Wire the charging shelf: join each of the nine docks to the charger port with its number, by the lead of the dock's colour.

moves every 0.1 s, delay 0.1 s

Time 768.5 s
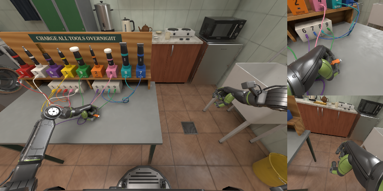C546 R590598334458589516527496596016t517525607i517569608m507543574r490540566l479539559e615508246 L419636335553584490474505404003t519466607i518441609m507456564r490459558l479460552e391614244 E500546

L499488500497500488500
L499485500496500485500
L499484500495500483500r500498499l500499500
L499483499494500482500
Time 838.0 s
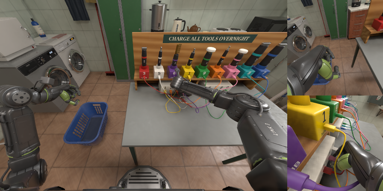C546 R574628382505589545600496497007t515530625i516560626m506543574r490540566l478539560e590572301 L412593335543589517528505404017t517475606i517431607m506456574r490460566l478461559e394612257 E500546

Rt505538482i507466481
Rt505541479i508463478m500500497r500500497l501500497
Rm500500497r500500497
Rm500500497r500500497l501500498
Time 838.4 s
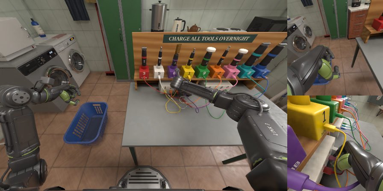C546 R574628382505589545600496497003t515533624i516559625m506544571r490540563l479539557e590572301 L412593335543589517528505404017t517475606i517431607m506456574r490460566l478461559e394612257 E500546

Rt506540479i508463478m500500497r500500497l501500498
Ri508462478m500500497r500500497l500500498
Rt507546473i510457472m500500497l500500498
R501499501t509552465i512452463m500500497r500501497l500500498
R502499502t509552463i512451461m500500497l500501498e498496502
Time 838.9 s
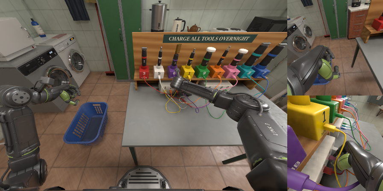C546 R574628382505589545600496497003t514535624i516560625m507544567r490540559l479540554e590572301 L412593335543589517528505404017t517475606i517431607m506456574r490460566l478461559e394612257 E500546

R501498502m500500497l500501498
R502498503t511548465i513446461m500501498r499501499
R503498504
R505499504
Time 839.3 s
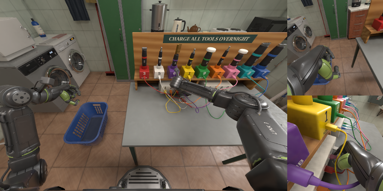C546 R573628383505589545600496497000t511541622i515567625m507544563r490541557l479541552e589571302 L412594335543588517528505404017t517475606i517431607m506456574r490460566l478461559e394612257 E500546

R505499504501500499500t512544467m500500499r500501499l500501499
R504499504
hold
hold
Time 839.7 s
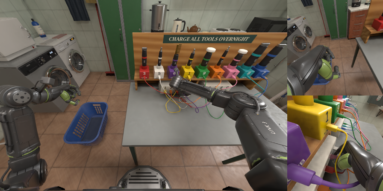C546 R573628384505589545600495497000t511542621i515567625m507545562r490542556l478542551e588571303 L413594335543588517528505404017t517475606i517431607m506456574r490460566l478461559e394612257 E500546

hold
R503499504
R502499504
R501499504
R501499504
R501499504
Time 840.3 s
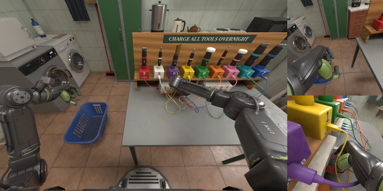C546 R573628384506589545600495497000t510543621i515568625m507545562r490542556l478542551e587571303 L412594335543588517528505404017t517475606i517431607m506456574r490460566l478461559e394612257 E500546

hold
R502499504
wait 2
R502499503t512537475i513445467r500501499
R503499502t511532480i511449473
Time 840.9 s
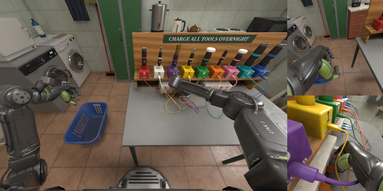C546 R572628384506589545600495496000t510544620i514569625m507545562r490542556l478542551e587571303 L412594335543588517528505404017t517475606i517431607m506456574r490460566l478461559e394612257 E500546

R503499501t510529483i510452477
R503499501t509527485i509454479
R503499501t508526486i508456481
R503499501t508526487i508458482
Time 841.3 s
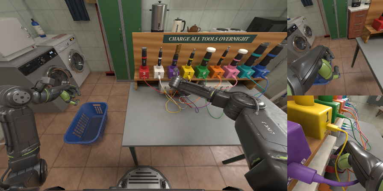C546 R573628384506589545600495497000t511541622i515567626m507545562r490543555l478542551e588571303 L412594335543589517528505404017t517475606i517431607m506456574r490460566l478461559e394612257 E500546

Rt508526487i508460483
Ri507462483
Rt507527487i507463483
hold
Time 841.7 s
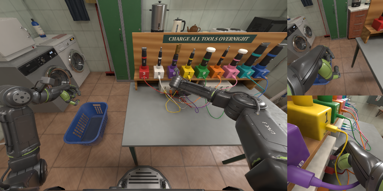C546 R574628384506589545600495497001t511538623i515564626m507545562r490543555l478542551e588571302 L412594335543589517528505404017t517475606i517431607m506456574r490460566l478461559e394612257 E500546

Ri507465484
R500499501
R500499500t507527488
R501499499t506518493i505474490m500500502r500499502l500499501
R501499498t505502499i502490497m500499504r500499504l501498505
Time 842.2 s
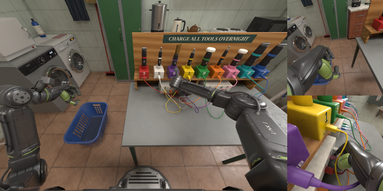C546 R574628383506589545600495497002t511538623i515564626m507545562r490543555l478542551e588571302 L412594335543589517528505404017t517475606i517431607m506456574r490460566l478461559e394612257 E500546

R502499499t503490501i498503499m500499508r500498508l501497506
Rt501488501i493505499r500499505l501499507
Rt502489501i497506499m500500506
R502498498t501494501m500500502r500500502
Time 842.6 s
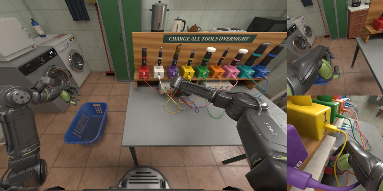C546 R574628383505589546600495497012t515528624i515566625m507543570r490541562l479539558e589571301 L412594335543589517528504404017t517475606i517431607m506456574r490460566l478461559e394612257 E500546

R502496497t500498500i500501500m500500502
R501493497t500501500m499500502r500500502l500500501
R500490496r500500502
R500488495i500499500m500500502
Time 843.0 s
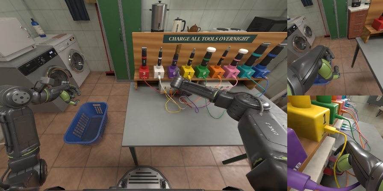C546 R574626382506589546600495497017t515524625i515569625m506543573r490541564l479539559e590570301 L412594335543589517528505404017t517475606i517431607m506456574r490460566l478461559e394612257 E500546

R501492496t500501500
hold
hold
R500499499
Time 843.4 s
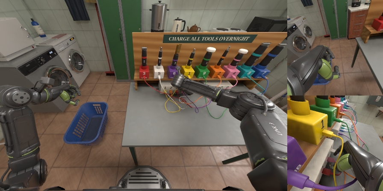C546 R574624381506589546600495497015t515525625i515568625m507543574r490541566l479539560e591570300 L412594335543589517528505404017t517475606i517431607m506456574r490460566l478461559e394612257 E500546

R500498498t500501500
R502496494i500499500
R505493489
R508492487
R510491487
